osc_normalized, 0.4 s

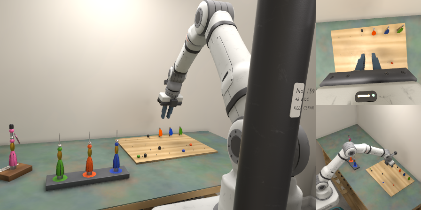R 746 -88 158, 37 3 -93, 9 -100 0, 19. Base. Camera -245 342 376, 92 -36 -15, -35 -93 6

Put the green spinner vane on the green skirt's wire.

[0.390, -0.433, -0.105, 0.021, -0.159, -0.011, 0.65, 0.000, 0.000, 0.000]
